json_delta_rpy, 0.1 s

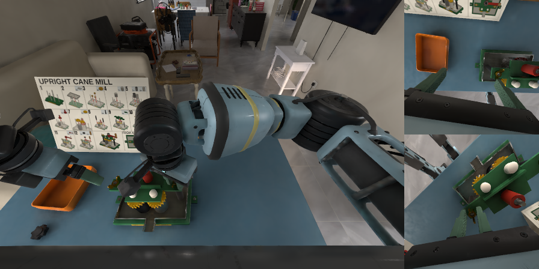R 342 71 148, 0 1 -100, 43 90 1, 23. L 342 311 185, 16 -2 -99, -18 -98 -1, 110. Base. Head 0 48. Camera 181 0 517, 67 0 -74, 0 -100 0

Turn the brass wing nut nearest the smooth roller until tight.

{"right": {"position": {"x": 0.9, "y": -1.9, "z": 4.4}, "grip": 0.35}}
